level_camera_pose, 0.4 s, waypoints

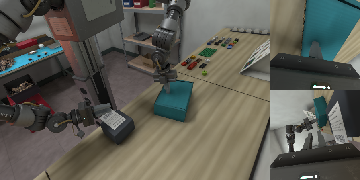R -179 449 450, 92 12 38, -13 99 0, 19. L 117 503 595, 16 98 -8, 89 -18 -43, 0. Base. Camera 596, -8 62 78, 99 12 0
R455612363592512538487599500019 L529626399516598492589482457000 B500500500

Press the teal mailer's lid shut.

R434617364595507531494600497019 L529626399516598492589483457000
